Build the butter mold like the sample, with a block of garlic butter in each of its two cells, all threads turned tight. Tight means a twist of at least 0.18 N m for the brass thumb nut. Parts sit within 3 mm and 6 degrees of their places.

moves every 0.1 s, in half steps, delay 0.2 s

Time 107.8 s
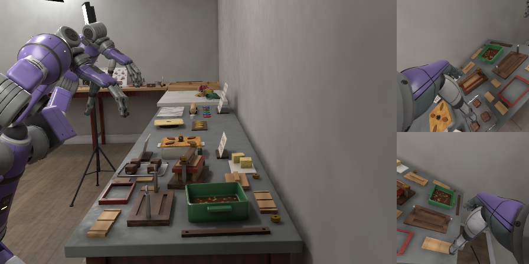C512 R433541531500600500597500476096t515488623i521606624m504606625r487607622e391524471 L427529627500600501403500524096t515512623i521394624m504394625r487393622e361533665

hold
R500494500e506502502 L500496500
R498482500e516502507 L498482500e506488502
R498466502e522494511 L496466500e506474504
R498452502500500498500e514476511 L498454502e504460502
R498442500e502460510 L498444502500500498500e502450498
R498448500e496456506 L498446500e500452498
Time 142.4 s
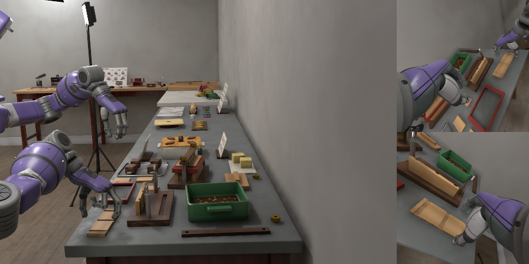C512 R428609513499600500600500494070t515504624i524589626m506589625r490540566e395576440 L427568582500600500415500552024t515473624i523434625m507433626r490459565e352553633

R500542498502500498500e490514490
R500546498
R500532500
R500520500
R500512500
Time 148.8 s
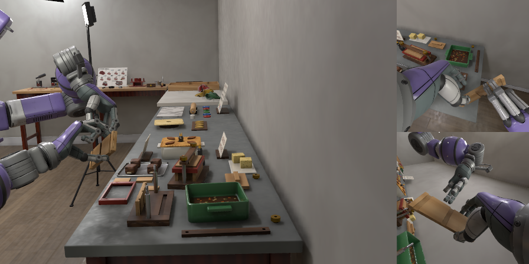C512 R439557497581534547501419558047t515514624i524576625m506576625r489543556e362568397 L432552518499581442418466453028t515475625i523432625m507431626r490459565e393541598

L507546468498508498500
L505550466498508498500
L501534476
L499522484
L498514490
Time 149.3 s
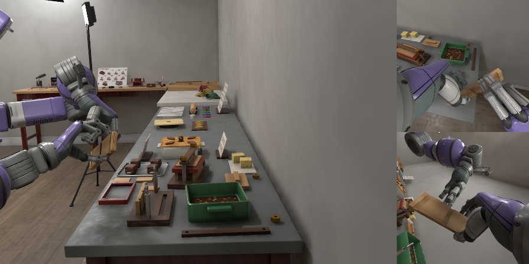C512 R439557497581534547501419558047t515514624i524576625m506576625r489543556e362568397 L433559513498581441416467457028t515475625i523432625m507431626r490459565e395545596

hold
hold
L500500500
Lt500494500i500505500m500506500
hold
Li500505500m500506500
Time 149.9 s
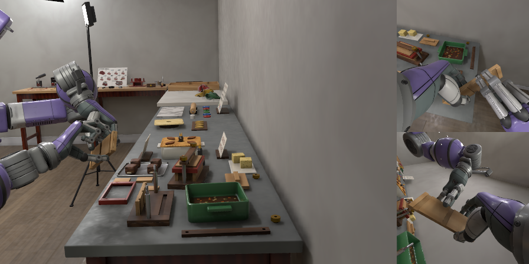C512 R439557497581534547501419558047t515514624i524576625m506576625r489543556e362568397 L432562511498581441416467457028t515475625i523432625m507432626r490459565e395547595

Lt500495500i500505500m500506500
Lt500496500i500505500m500506500
Lt500495500i500505500m500506500
Lt500495500i500506500m500506500
Lt500500499i500506500m500501499
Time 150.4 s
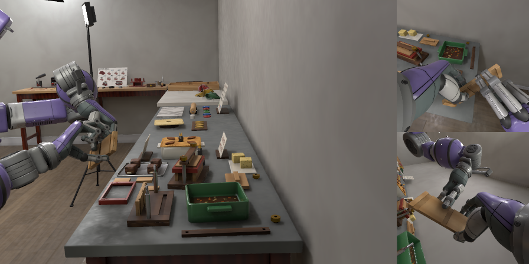C512 R439557497581534547501419558047t515514624i524576625m506576625r489543556e362568397 L432562511498581441416467457011t515467625i523440626m507441626r490459565e395547595

Lt500495498i500502499m499503498
Lt501490497i499503498m499505497r500500499
Lt501484495i499504497m499506497r500500497
Li499506497
Li499506498m500507497r500500497
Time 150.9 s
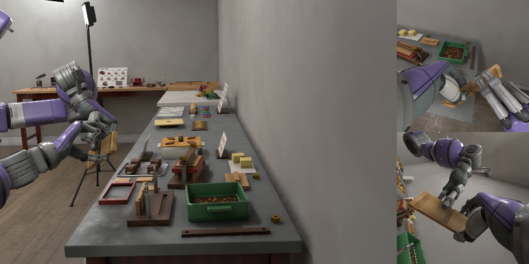C512 R439557497581534547501419558047t515514624i524576625m506576625r489543556e362568397 L432562511498581441416467457008t515466624i524442625m506443625r490459565e395547595

Lr500500497
hold
Lr500500497
hold
Rt501512499i499494499m500495499 Lr500499497
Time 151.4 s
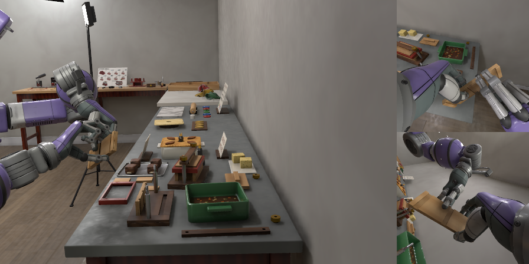C512 R439557497581534547501419558047t515514624i524576625m506576625r489543556e362568397 L432562511498581441416467457007t515465624i524442625m507443625r490459560e395547595

Rt499500500i500499500m500499500
Rt500499500i500501500m500501500
Rt500499500i500502500m500502500 Lr500499498
Rt500499500i500502500m500503500
Rt500498500i500503500m500503500
Rt500493500i500509500m500509500r500498504
